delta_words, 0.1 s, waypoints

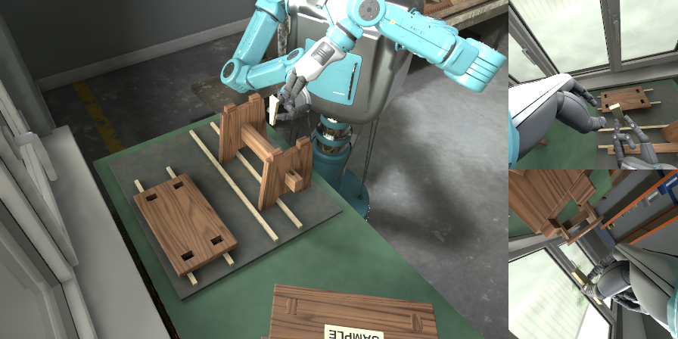R 58 637 796, -71 -10 -69, 68 14 -72, 6, tips 15 29 125, 16 57 126, 7 44 66. L 89 538 759, -30 91 28, 59 -5 80, 16, tips 16 -25 124, 15 -68 125, 6 -43 74. Base. Camera 986, 0 73 69, 100 0 0

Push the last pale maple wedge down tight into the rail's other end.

R right 18 up 10 near 10 tipnear 2 ccw 1 tipleft 3 close 6t501508498i501493497m500500501 L left 2 away 1 ccw 1 open 1t500500500i500499500m500500501 B500500500
